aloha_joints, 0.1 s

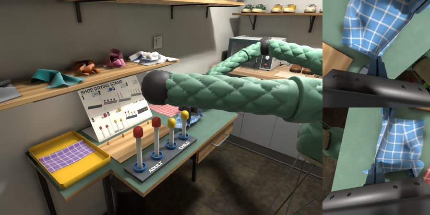R joints 97 36 -115 103 -70 56 -61, 725 -53 56, -17 32 -93, 88 47 0, 2. L joints 95 36 -111 109 -93 71 6, 717 87 58, 1 -1 -100, -92 -40 0, 3. Torso joints 658. Base. Camera 112 1000 645, 61 -68 -42, -75 -67 0
[1.650, 0.626, -1.930, 1.901, -1.624, 1.235, 0.109, 0.02, 1.688, 0.620, -2.012, 1.800, -1.224, 0.972, -1.068, 0.02, 0.658, 0.000, 0.000, 0.000]

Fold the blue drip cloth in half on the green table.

[1.668, 0.618, -1.908, 1.916, -1.604, 1.250, 0.091, 0.04, 1.708, 0.665, -1.999, 1.831, -1.203, 0.981, -1.041, 0.00, 0.658, 0.000, 0.000, 0.000]
